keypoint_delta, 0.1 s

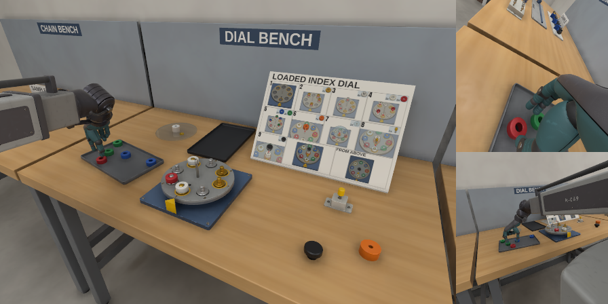R -448 442 810, 0 100 0, -63 0 77, 42, tips 15 19 122, 24 76 123, 7 76 123, -9 31 78, -18 32 70. Base. Camera 494, -1 50 87, 100 3 0

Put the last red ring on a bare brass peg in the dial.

R500509500503500497497500504t500500500i500500500r500500499l500500500 B500500500
